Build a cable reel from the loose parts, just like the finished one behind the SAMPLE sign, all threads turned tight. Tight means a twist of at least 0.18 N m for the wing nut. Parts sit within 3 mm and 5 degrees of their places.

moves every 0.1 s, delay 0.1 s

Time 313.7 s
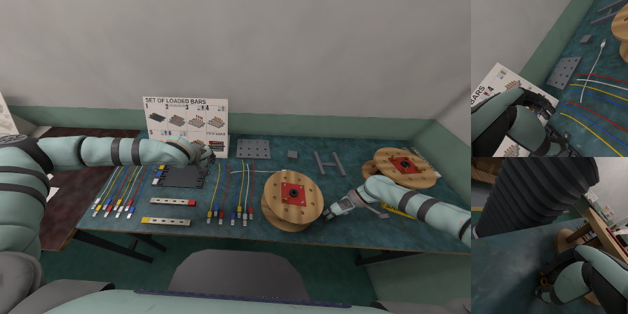C550 R597658308500600501402500480014t513526605i520554605m505553605e628573257 L474618342500600500461500408040t513487605i520435605m506434605e395556300 E503549

Rt500505500i500495500m500495500
Rt500500499m500499500
Rt500505498i499499499m500498499
Rt501510497i499497499m500497498
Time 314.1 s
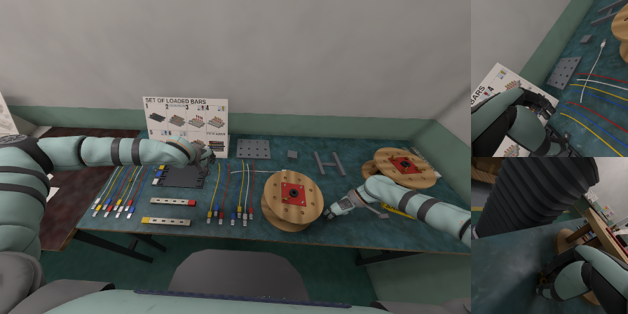C550 R597658308500600501402500480008t513529605i521550606m506549606e628573257 L474618342500600500461500408040t513487605i520435605m506434605e395556300 E503549

Rt501512496i499497498m500496497
hold
R500494499t500509497i499495498m499495498
R500486499
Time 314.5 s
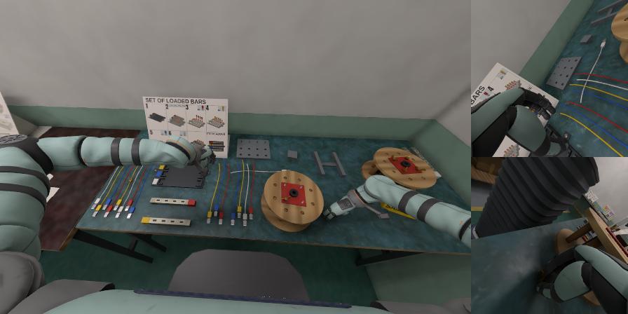C550 R597658308500600501402500480006t513531604i521550605m506549605e628573257 L474618342500600500461500408040t513487605i520435605m506434605e395556300 E503549

R499472499e507480499
R499455499e510469498
R496445500500503500500
R489442500500508500500
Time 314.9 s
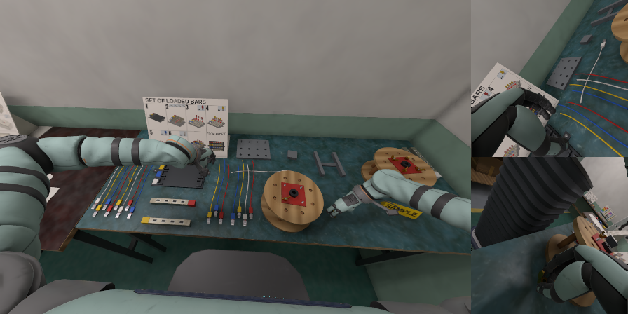C550 R597649308500600501402500480006t513531604i521550605m505548605e632564255 L474618342500600500461500408040t513487605i520435605m506434605e395556300 E503549

R480451501500515501500
R470469503499524501500
R464483504499530501500
R461490504500532500500
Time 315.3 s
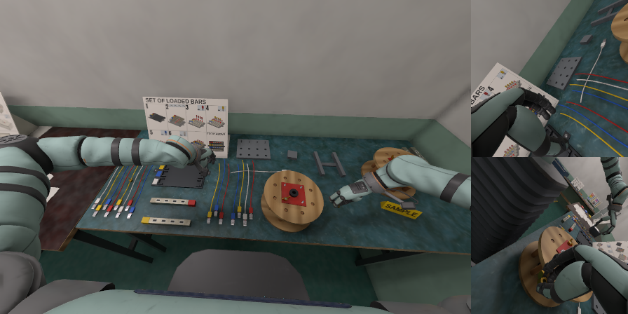C550 R589627309501600500400501503005t513531604i521550605m505548605e635551250 L474618342500600500461500408040t513487605i520435605m506434605e395556300 E503549

R460492505500533500500
R460493505501532501500
R462494503501529502500
R467495502501525502500
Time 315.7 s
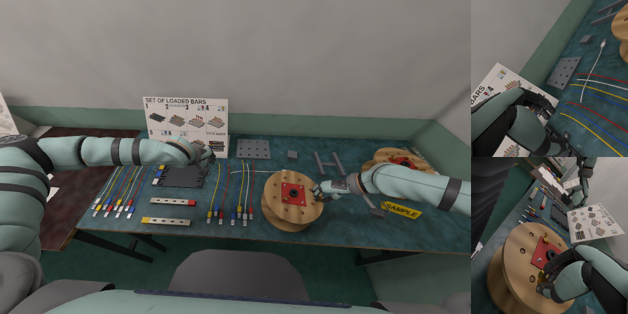C550 R573624312502600499413502549005t513531604i521550605m505548605e635548251 L474618342500600500461500408040t513487605i520435605m506434605e395556300 E503549

R475499503501520501500
R486504502501512501500
R494506500
R498504499500501500500
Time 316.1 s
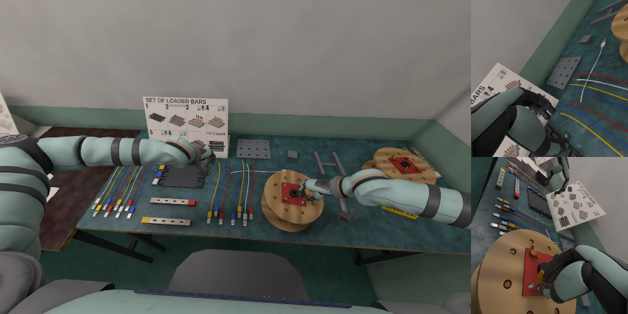C550 R562624313500600500431500572005t513531604i521550605m505548605e634555255 L474618342500600500461500408040t513487605i520435605m506434605e395556300 E503549

hold
hold
R501500497
R503502495
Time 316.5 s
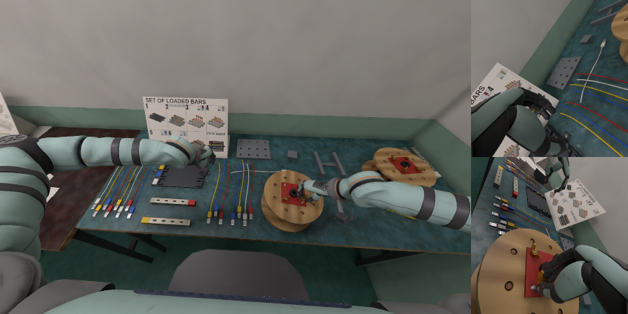C550 R562626313500600500431500573005t513531604i521550605m505548605e633557255 L474618342500600500461500408040t513487605i520435605m506434605e395556300 E503549

hold
hold
hold
R499499499499500501500t499508497i498494498m500496498
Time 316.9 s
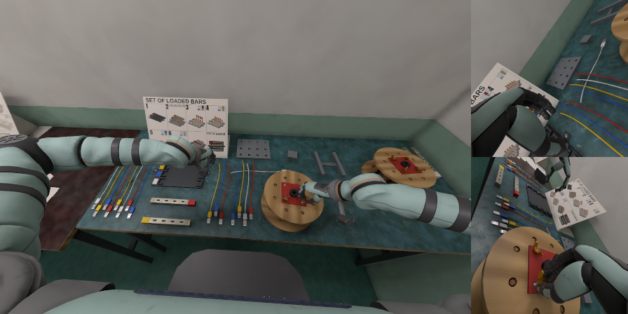C550 R563626312500600500431500573005t513531604i521550605m505548605e634556254 L474618342500600500461500408040t513487605i520435605m506434605e395556300 E503549

hold
R499499499
R499500499
R499501499
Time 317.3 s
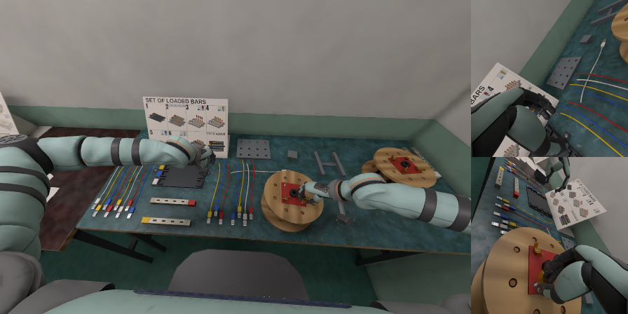C550 R563627312499600499431500573006t512530604i520550605m505548605e634556254 L474618342500600500461500408040t513487605i520435605m506434605e395556300 E503549

R500502499
R500503499
R500503499
R499503498
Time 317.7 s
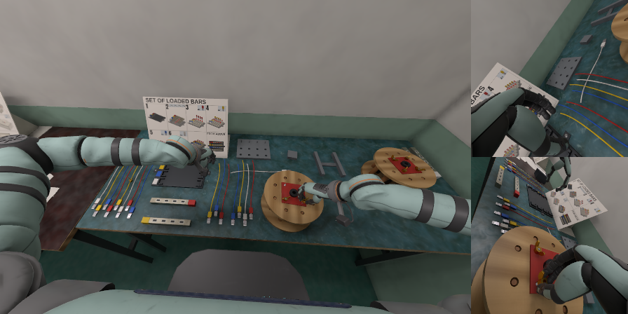C550 R563628312499600499431500573006t512530604i520550605m505548605e633557254 L474618342500600500461500408040t513487605i520435605m506434605e395556300 E503549

R499502498
hold
hold
R498497499495503495500t500504499i500497499m500498499
